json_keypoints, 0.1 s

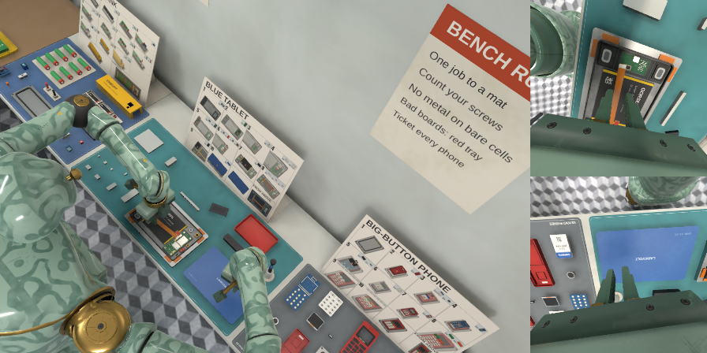R 404 -324 86, 0 0 -100, -16 99 0, 13. L 398 25 40, 0 1 -100, 100 7 0, 21. Base. Camera 57 -499 1282, 48 27 -84, 68 -72 15
{"right": {"points": [404.6, -324.2, 205.6, 407.0, -340.6, 85.6, 401.5, -307.7, 85.6]}, "left": {"points": [397.7, 24.0, 159.8, 418.0, 26.6, 39.8, 377.2, 23.6, 39.8]}, "base": [0.0, 0.0, 0.000]}

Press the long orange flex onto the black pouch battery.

{"right": {"points": [404.5, -324.0, 205.6, 406.9, -340.4, 85.6, 401.4, -307.5, 85.6]}, "left": {"points": [397.2, 6.9, 156.3, 417.9, 8.9, 36.4, 377.3, 4.5, 36.3]}, "base": [0.0, -0.1, 0.000]}
